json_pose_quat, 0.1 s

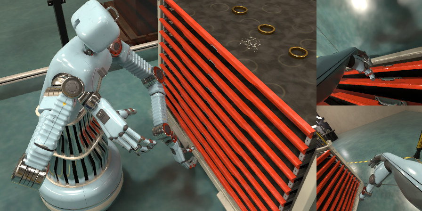R 524 -264 917, 42 71 -57, 73 -64 -25, 108, tips 16 23 126, 25 155 127, 7 155 127, -11 156 122, -28 156 103. L 588 186 328, 63 75 -21, -23 44 87, 38, tips 16 -62 127, 25 -116 128, 6 -116 127, -11 -117 122, -27 -120 106. Camera 862 -970 1700, -28 70 -66, 93 36 -1
{"right": {"position": [0.524, -0.264, 0.917], "rotation": [0.289, -0.827, -0.314, -0.366], "gripper": 0.108, "thumb": [0.016, 0.023, 0.126], "index": [0.025, 0.155, 0.127], "middle": [0.007, 0.155, 0.127], "ring": [-0.011, 0.156, 0.122], "little": [-0.028, 0.156, 0.103]}, "left": {"position": [0.588, 0.186, 0.328], "rotation": [0.346, 0.087, 0.774, 0.524], "gripper": 0.038, "thumb": [0.016, -0.062, 0.127], "index": [0.025, -0.116, 0.128], "middle": [0.006, -0.116, 0.127], "ring": [-0.011, -0.117, 0.122], "little": [-0.027, -0.120, 0.106]}}

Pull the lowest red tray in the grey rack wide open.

{"right": {"position": [0.524, -0.263, 0.898], "rotation": [0.289, -0.827, -0.315, -0.365]}, "left": {"position": [0.589, 0.186, 0.309], "rotation": [0.346, 0.086, 0.773, 0.525], "index": [0.025, -0.117, 0.128]}}
